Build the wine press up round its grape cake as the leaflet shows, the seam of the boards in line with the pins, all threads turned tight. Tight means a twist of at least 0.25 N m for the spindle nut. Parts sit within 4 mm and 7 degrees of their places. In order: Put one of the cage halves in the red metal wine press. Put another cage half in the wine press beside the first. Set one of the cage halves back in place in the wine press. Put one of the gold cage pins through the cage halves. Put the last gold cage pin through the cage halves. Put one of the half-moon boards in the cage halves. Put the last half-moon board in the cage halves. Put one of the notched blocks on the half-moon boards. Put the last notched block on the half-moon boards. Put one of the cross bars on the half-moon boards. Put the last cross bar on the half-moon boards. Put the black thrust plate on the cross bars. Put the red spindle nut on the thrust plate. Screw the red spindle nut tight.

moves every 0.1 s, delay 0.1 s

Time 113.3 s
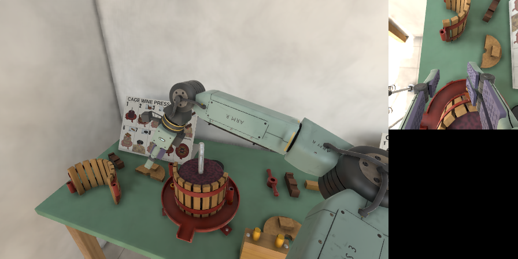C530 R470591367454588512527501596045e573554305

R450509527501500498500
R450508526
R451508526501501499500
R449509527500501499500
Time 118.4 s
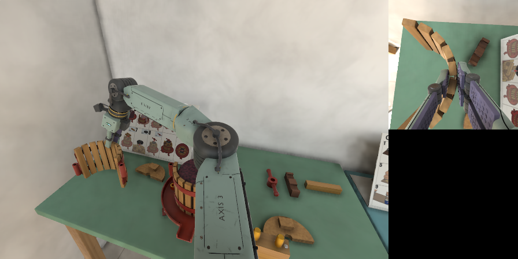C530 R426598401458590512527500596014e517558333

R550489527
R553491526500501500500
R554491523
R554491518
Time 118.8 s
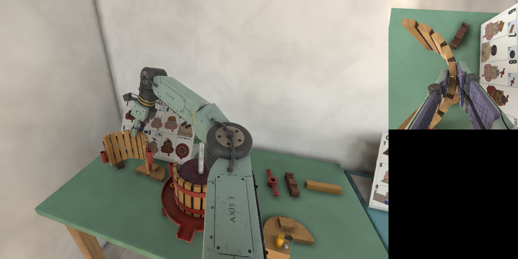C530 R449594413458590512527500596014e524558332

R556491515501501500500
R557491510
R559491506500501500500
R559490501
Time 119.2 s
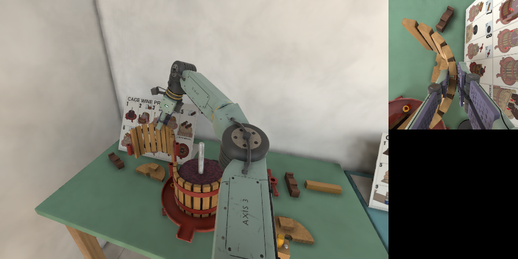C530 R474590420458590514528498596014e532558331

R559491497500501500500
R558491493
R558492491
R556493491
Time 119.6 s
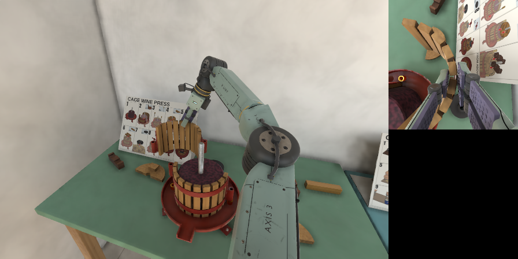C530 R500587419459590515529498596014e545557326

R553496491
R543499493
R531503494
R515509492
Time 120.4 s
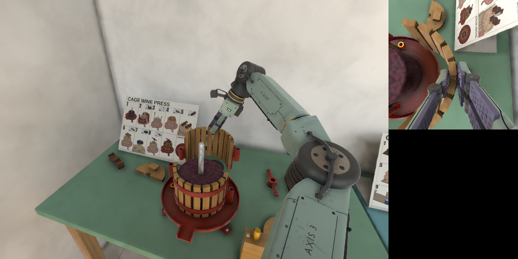C531 R526590411459590515529497596014e565559314

R490516467
R493516479
R496512489
R499506496
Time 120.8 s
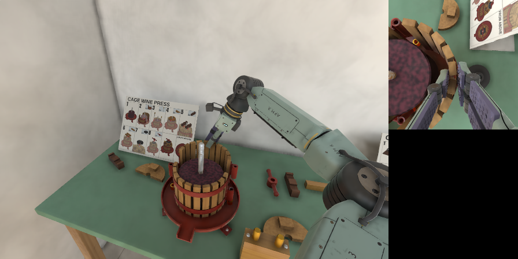C530 R521597396459590515529497596014e577562304

hold
R500498500
hold
hold
R500501499
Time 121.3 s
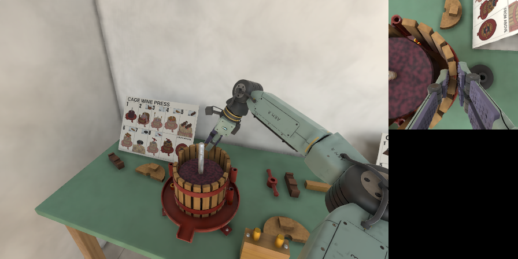C530 R520599395459590514529498596014e578563303

R499502497500500500500
R499502497
R499501497
hold
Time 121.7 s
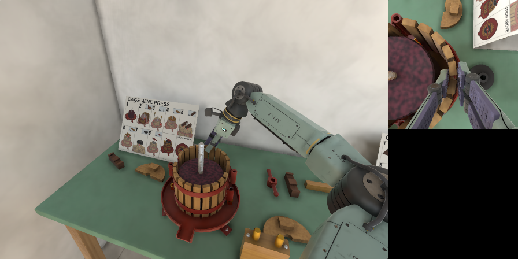C530 R520600394459590515529497596014e578563303

R500500498
R500499497
R499499496
R499499495
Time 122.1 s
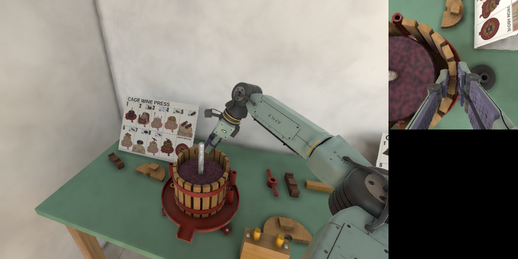C530 R520601393459590515529498596014e579563302

R498500494
R498500493
R498499493
R498499494
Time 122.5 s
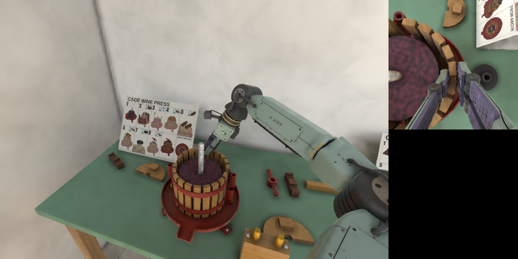C530 R519601391459590515529497596014e580563300

R498499494
R498499495
R499499496
hold
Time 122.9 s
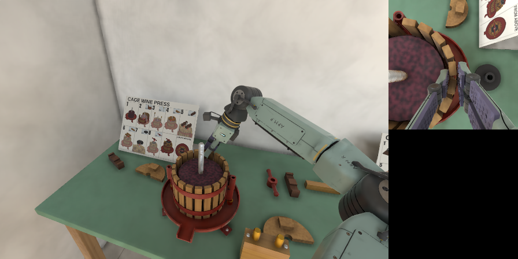C530 R518601388459590515529497596014e581563299

hold
hold
R499500499
R499502499499499500500
R500502499
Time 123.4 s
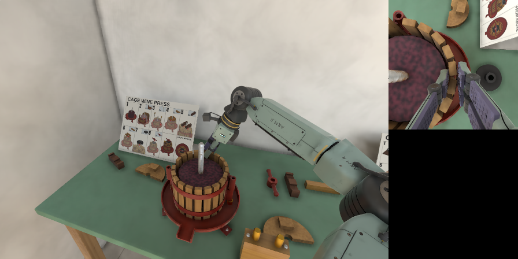C530 R518602388459590515529497596014e582563299

hold
hold
R500499500
hold
hold
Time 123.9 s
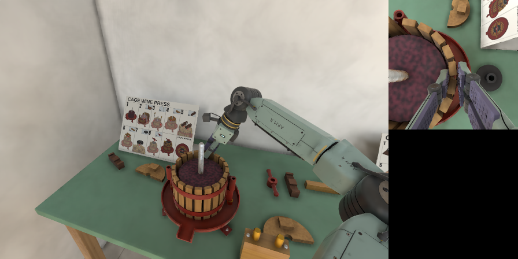C530 R518602388459590514528498596014e581564299

hold
R500500500500500500513
hold
hold
hold
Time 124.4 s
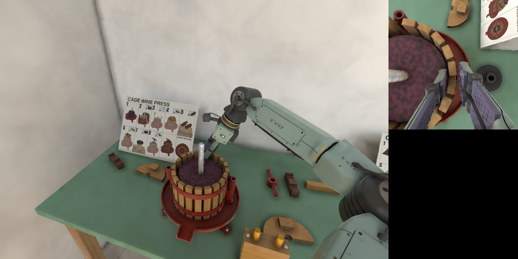C530 R518602388459590515528497596020e581564299

hold
hold
R501499500
R502495499
R504489498
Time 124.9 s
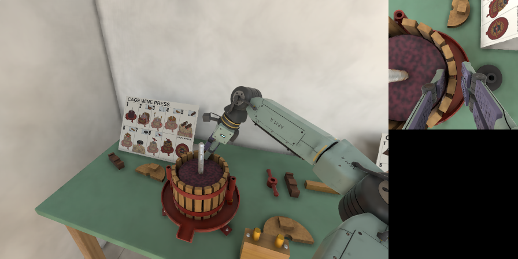C530 R518602388459590514528498596028e581564299

R507480498
R508475496499500500500
R508474492
R510478484500499500503
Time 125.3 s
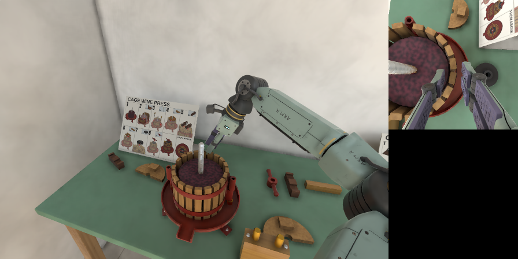C530 R521593386459590514528498596028e581560298

R516483473
R518488465499499500500
R516493464499498501500
R509497464499498501500
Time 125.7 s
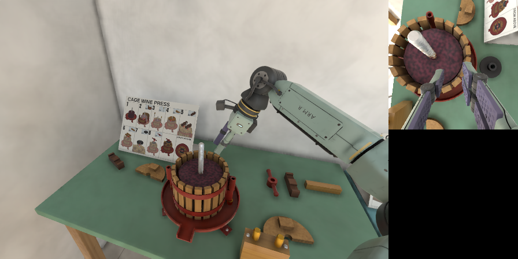C530 R528586374459590513527498596031e586557288

R498499461498498500500
R486498459498498500500
R475497461499498500500
R469497465499498501500
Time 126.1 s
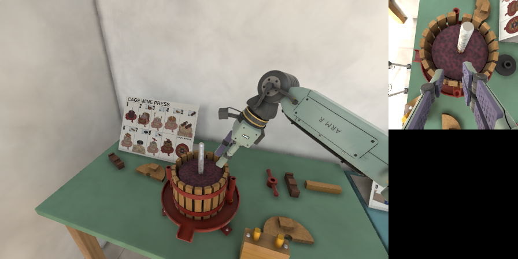C530 R525585357458590511525499597031e592558276

R470498472e500492492
R474499478499499500500
R482499486499499500500
R489499493
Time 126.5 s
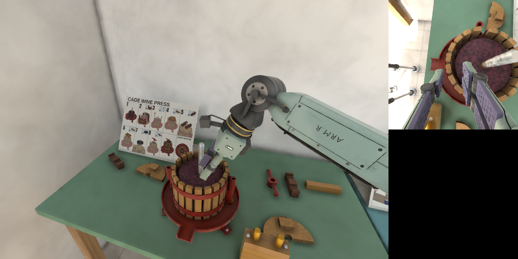C530 R513584345458590510523500597031e593554271

R495500497
hold
hold
R498505501
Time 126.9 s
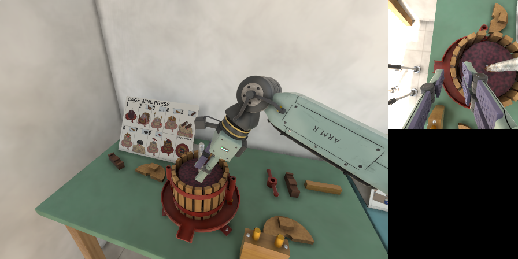C530 R511584344458590510523500597031e592554271

R496512501
R493522502
R492528502
R492527502500499501500
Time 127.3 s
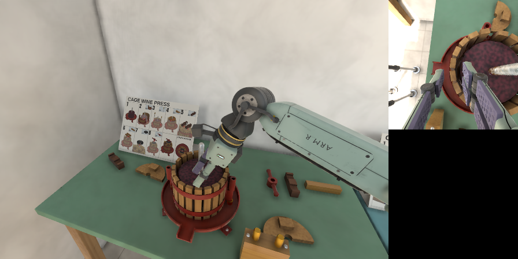C530 R509591345457590509523501597031e593556272

R493523501
R494518501
R495513500
R498507500
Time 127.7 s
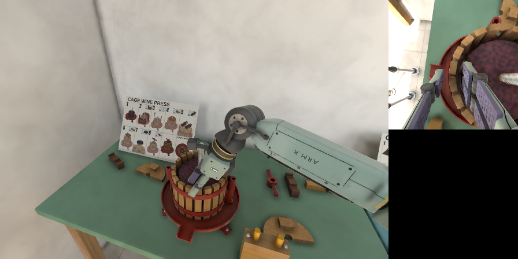C530 R506600345457590509521501598031e593560275

hold
hold
R500499500500501500470
hold
hold
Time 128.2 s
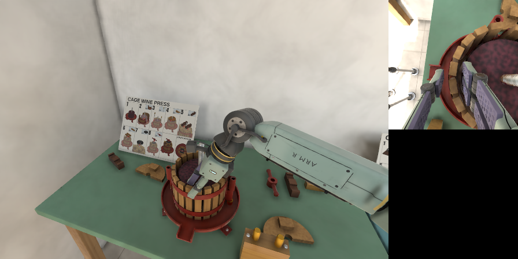C530 R506601345457590509522501597030e593561275

hold
hold
hold
hold
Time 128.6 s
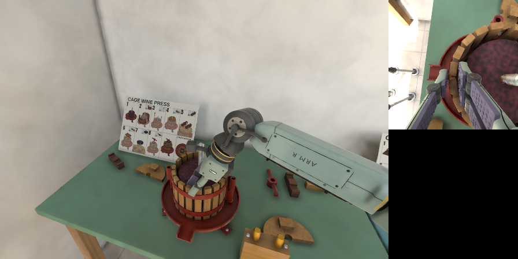C530 R506601345457590509522501597017e593561275

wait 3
R500500501
R500500502501502500500
R499500504501503500500
R499500504500504500500
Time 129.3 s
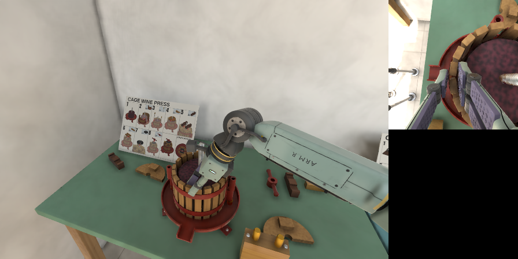C530 R505601346457590510524501597017e593560275

R499500504500504500500
R500500503501503500500
R500500502501503500500
R500501501
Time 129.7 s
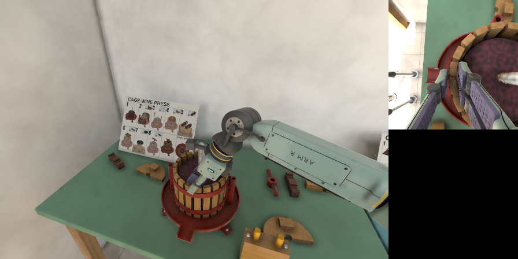C530 R505601347457590512529502596016e593559275

hold
hold
R500501501501500500510
R500501501501500500509
hold
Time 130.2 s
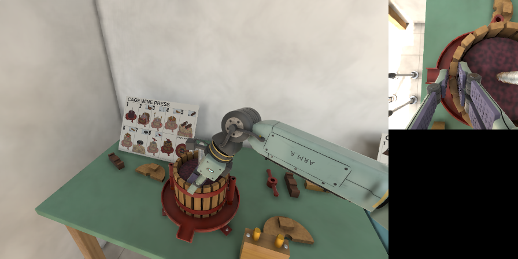C530 R505601347458590512530501595018e593559275

hold
hold
hold
R501497499
R502492499
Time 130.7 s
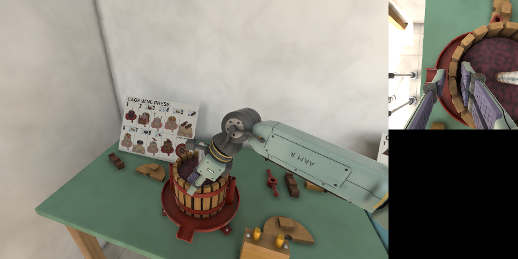C530 R505602347458590513530501595026e593559275

R505485499
R508477498
R511475495500501500500
R514480492500504500500
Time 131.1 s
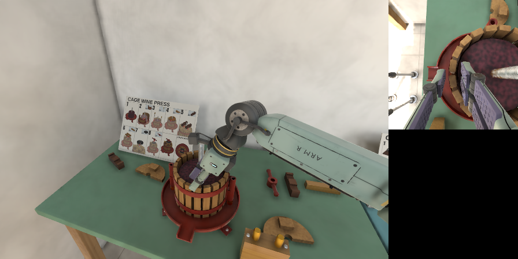C530 R507595347458590513530501595026e593557273

R522487486499508500513
R532493479499512500500
R540499474500516500500
R546503470500521500500e505503432
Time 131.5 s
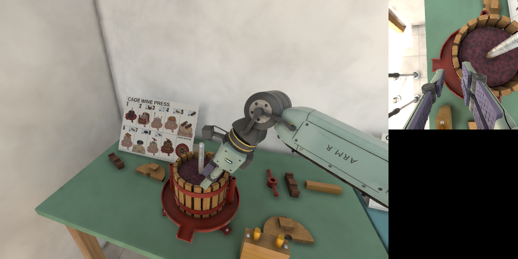C530 R517589340459590517541501591031e596556260

R547506469500523499500
R548507469500524499500
R548508470500524500500
R547508470499522500500
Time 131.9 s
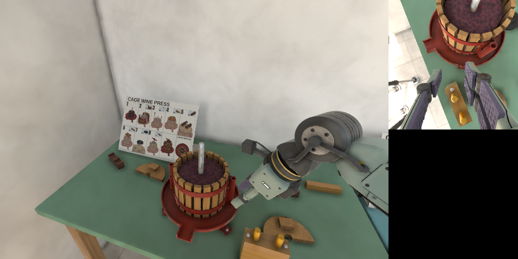C530 R538590327468590531570500572039e596558229

R543507472499519499500
R536506477499513499500
R527505483499508499500
R518504489500505500500
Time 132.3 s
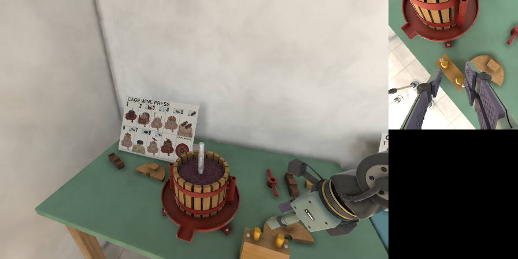C530 R557594315478590539587500549039e589564207

R509502494
hold
R501500500
hold
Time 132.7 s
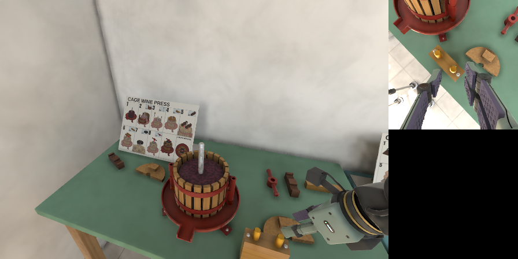C530 R562594311480590540589500545039e587566202

hold
R499506502
R498513504
R497522506
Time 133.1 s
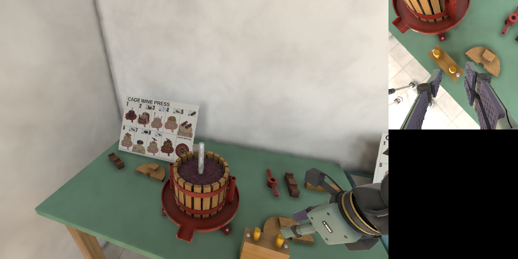C530 R562596312480590539589500545039e588566202

R496528508e502503504
R496528508499500499500e504503505
R497522506499500499497
R497517504
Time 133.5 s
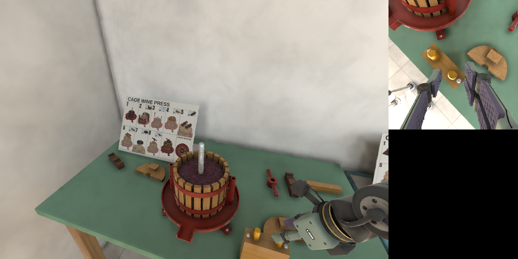C530 R560608315481590539589500546039e589569204

R498513503
R499507502
hold
hold
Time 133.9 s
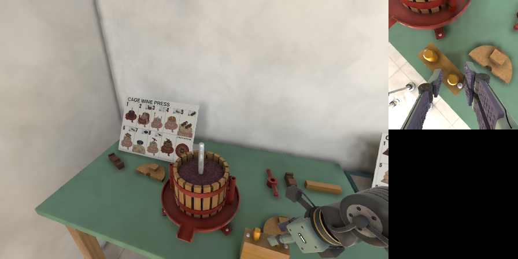C530 R559613316481590538589500546036e590571206

R500499500500500500465
hold
R500500500
hold
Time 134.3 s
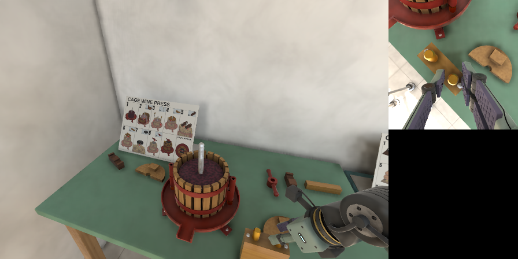C530 R559612316481590538589500546025e590571206

hold
hold
R500499500
R500495500
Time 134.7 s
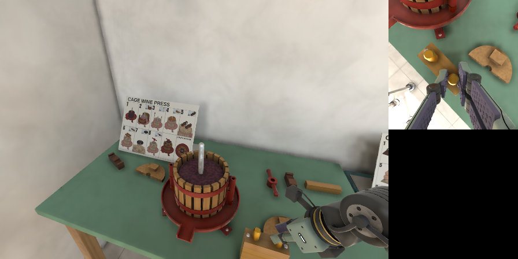C530 R559612316481590538589500546017e590571206

R500489500
R500480500
R500472500
R500468500
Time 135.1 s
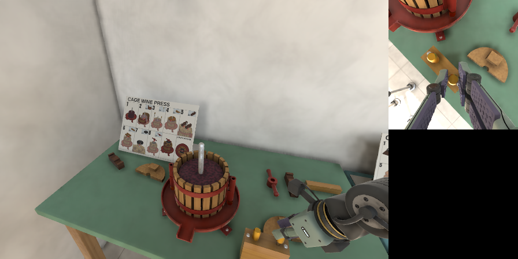C530 R559606316481590538589500545017e590568206

R500467500
R500467500
R500467501
R500468501
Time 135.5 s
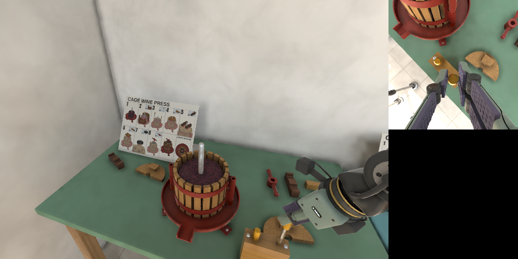C530 R559591316481590538589500546017e590562208

R500470500
R500478500
R500487500
R500493500
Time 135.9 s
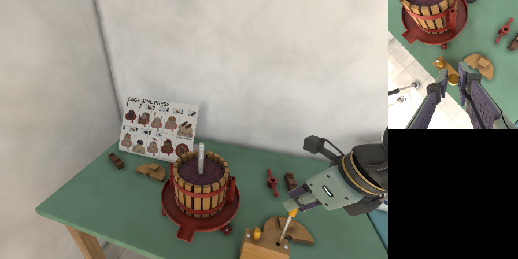C530 R559580316481590538589500546017e589556210

hold
hold
hold
R497499505
R494497512
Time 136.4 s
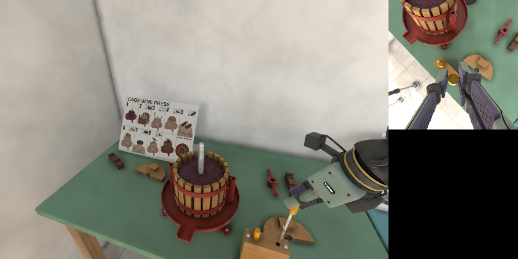C530 R559579316481590538589500546017e589556210

R489493522
R483490532501500500500
R478487541
R475486547e508488557
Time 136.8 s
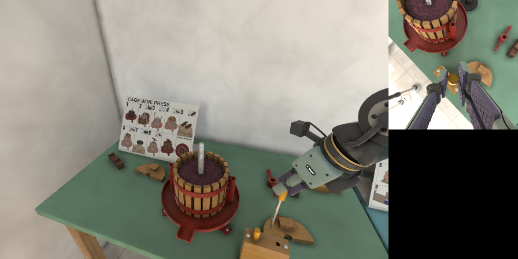C530 R554576326480590538589500546017e591550220

R474485549e511501567
R474485549e507507570
R477487543e499500557
R480489536e495499546
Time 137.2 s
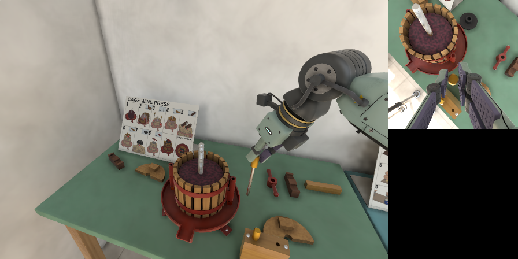C531 R543570347480590538589500546017e594547248

R486492526e496502533
R492496515e498505521
R497497507
hold
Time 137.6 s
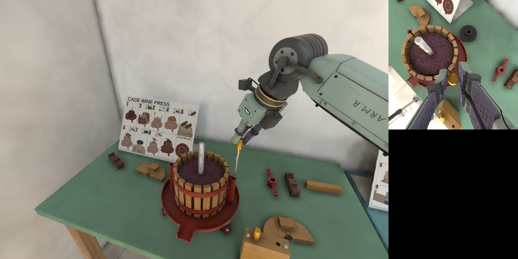C530 R537566359481590539589500546017e592547264

hold
hold
R500501499500500501500
R500503499
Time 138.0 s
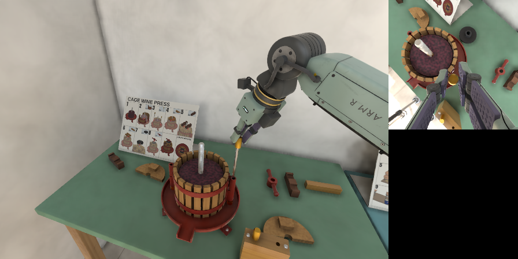C530 R537566359480590539589500545017e592547265

R501505500
R500505500
R500505500
R500505500
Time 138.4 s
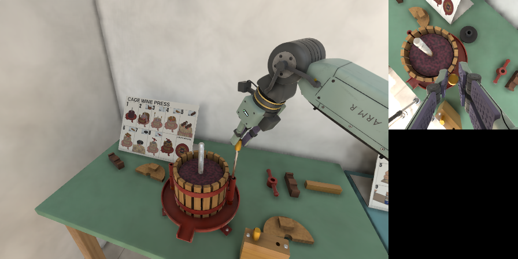C530 R537568359480590539589500546017e592549264

R500505500
R500505500
R500504499
hold
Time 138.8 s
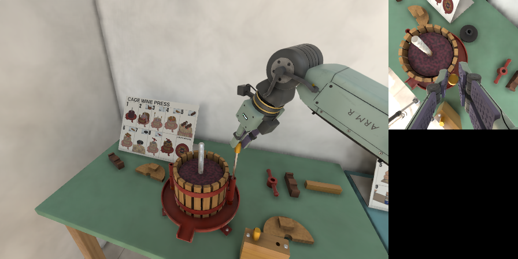C530 R537570359480590539589500545017e593549264

hold
hold
R500504500
R500509500
R500514500
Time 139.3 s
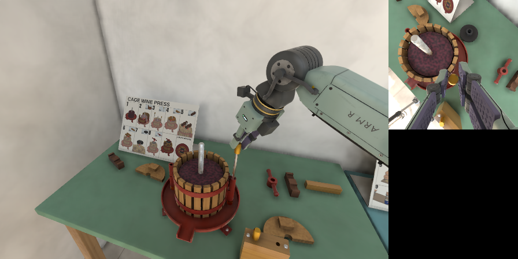C530 R537571359480590539589500545017e593550264

R500517500
R500519500
R500519500
R500519500
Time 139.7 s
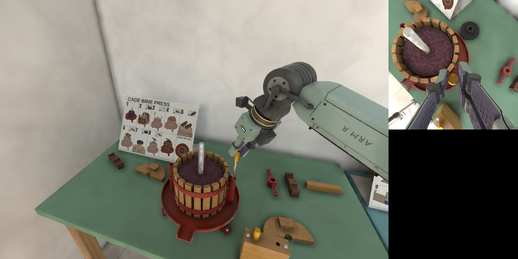C530 R537579359480590539589500545017e594553263

R500519500
R500519500
R500520499
R500519499
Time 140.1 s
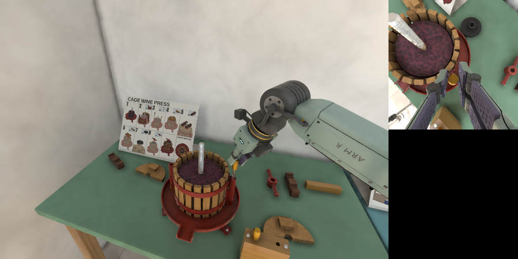C530 R537586359480590539589500545017e596557262

R500518500
R500515500
R500511500
R500505499
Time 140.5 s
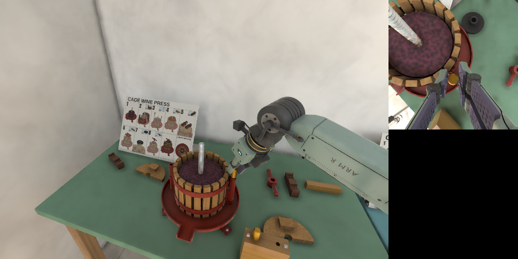C530 R537596359480590539589500545017e597561262

hold
R500500500
hold
R500500500500500500510
